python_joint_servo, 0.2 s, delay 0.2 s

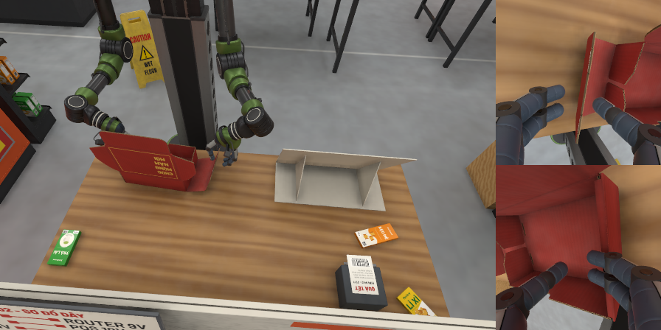R joints 5 -3 94 69 -84 90, 480 -88 100, 14 47 -87, -14 -86 -49, 21, tips 0 -20 146, 12 18 147, -12 18 147. L joints 21 11 87 59 -111 82, 514 251 128, 6 -31 -95, -4 -95 31, 31, tips 0 25 145, 12 -23 147, -12 -24 146. Torso joints 724. Base. Camera 1161 383 955, -61 -2 -80, -7 100 2
right.servo_j([0.095, -0.051, 1.645, 1.208, -1.474, 1.576])
right.gripper.move(0.021)
right.move_thumb(0.000, -0.020, 0.146)
right.move_index(0.012, 0.018, 0.147)
right.move_middle(-0.012, 0.018, 0.147)
left.servo_j([0.375, 0.195, 1.521, 1.027, -1.942, 1.425])
left.gripper.move(0.031)
left.move_thumb(0.000, 0.025, 0.145)
left.move_index(0.012, -0.023, 0.147)
left.move_middle(-0.012, -0.024, 0.146)
torso.move(0.724)
base.move(0.000, 0.000, 0.000)

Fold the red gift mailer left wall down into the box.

right.servo_j([0.100, -0.047, 1.607, 1.220, -1.469, 1.540])
right.gripper.move(0.037)
right.move_thumb(0.000, -0.021, 0.146)
right.move_index(0.012, 0.026, 0.149)
right.move_middle(-0.012, 0.042, 0.151)
left.servo_j([0.519, 0.088, 1.550, 1.132, -1.770, 1.275])
left.move_thumb(0.000, 0.025, 0.146)
left.move_index(0.012, -0.024, 0.147)
left.move_middle(-0.012, -0.024, 0.147)
torso.move(0.723)
